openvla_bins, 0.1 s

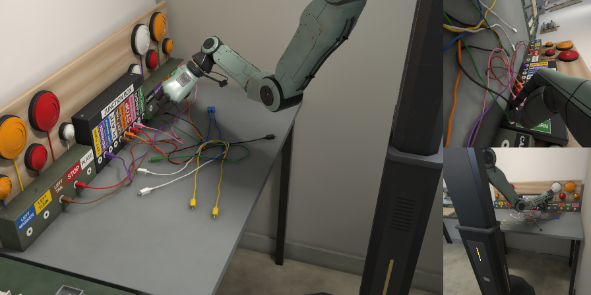R -195 -127 1696, -56 50 66, -46 48 -75, 1, tips 19 41 148, 22 68 150, 8 54 76, -14 52 68. Base. Camera 880, -1 -84 -54

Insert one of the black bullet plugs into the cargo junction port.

120 134 128 128 124 125 0 129 128 128 128 128 128 128 128 128 128 128 128 128 128 128
